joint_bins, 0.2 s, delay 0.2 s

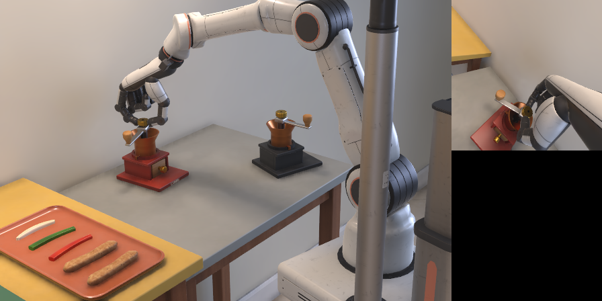R joints -10 21 86 9 47 -47, 721 184 144, 0 0 -100, 85 53 0, 11, tips 24 43 154, 25 88 157, 9 61 93, -13 58 83, -30 58 75. Torso joints 401. Camera -890 1081 866, 74 -53 -40, -59 -80 -3

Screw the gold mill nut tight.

119 125 132 83 126 203 0 128 128 128 128 128 128 128 129 127 128 129 127 128 128 127 128
